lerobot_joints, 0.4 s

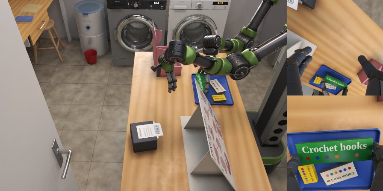R joints -40 25 94 27 -87 131, 499 178 49, 12 1 -99, 4 -100 0, 126, tips 0 -88 137, 12 85 139, -12 85 140. L joints 16 52 69 41 -105 120, 726 338 185, -1 0 -100, 50 -87 0, 110, tips 0 64 146, 12 -63 147, -12 -62 147. Torso joints 606. Base. Camera 794 1318 1025, 3 -72 -69, -100 -4 0
{"right_j1.pos": -39.7, "right_j2.pos": 24.5, "right_j3.pos": 94.0, "right_j4.pos": 27.2, "right_j5.pos": -87.2, "right_j6.pos": 131.3, "right_grip.pos": 100, "right_thumb_x.pos": 0.0, "right_thumb_y.pos": -88.1, "right_thumb_z.pos": 136.6, "right_index_x.pos": 11.5, "right_index_y.pos": 84.6, "right_index_z.pos": 139.4, "right_middle_x.pos": -11.5, "right_middle_y.pos": 84.9, "right_middle_z.pos": 139.5, "left_j1.pos": 16.3, "left_j2.pos": 52.2, "left_j3.pos": 68.6, "left_j4.pos": 40.5, "left_j5.pos": -105.3, "left_j6.pos": 120.2, "left_grip.pos": 87, "left_thumb_x.pos": 0.0, "left_thumb_y.pos": 64.1, "left_thumb_z.pos": 146.0, "left_index_x.pos": 11.5, "left_index_y.pos": -62.6, "left_index_z.pos": 147.2, "left_middle_x.pos": -11.5, "left_middle_y.pos": -62.5, "left_middle_z.pos": 146.9, "t1.pos": 606.0, "forward.pos": 0.0, "left.pos": 0.0, "turn_left.pos": 0.0}

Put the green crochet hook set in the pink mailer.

{"right_j1.pos": -28.9, "right_j2.pos": 30.1, "right_j3.pos": 95.5, "right_j4.pos": 33.3, "right_j5.pos": -98.3, "right_j6.pos": 126.3, "right_grip.pos": 100, "right_thumb_x.pos": 0.0, "right_thumb_y.pos": -65.5, "right_thumb_z.pos": 146.5, "right_index_x.pos": 11.5, "right_index_y.pos": 67.9, "right_index_z.pos": 146.2, "right_middle_x.pos": -11.5, "right_middle_y.pos": 64.5, "right_middle_z.pos": 147.4, "left_j1.pos": 16.2, "left_j2.pos": 52.2, "left_j3.pos": 68.6, "left_j4.pos": 40.5, "left_j5.pos": -105.3, "left_j6.pos": 120.2, "left_grip.pos": 62, "left_thumb_x.pos": 0.0, "left_thumb_y.pos": 47.3, "left_thumb_z.pos": 145.7, "left_index_x.pos": 11.5, "left_index_y.pos": -45.9, "left_index_z.pos": 146.8, "left_middle_x.pos": -11.5, "left_middle_y.pos": -44.1, "left_middle_z.pos": 146.5, "t1.pos": 606.1, "forward.pos": 0.0, "left.pos": 0.0, "turn_left.pos": 0.0}
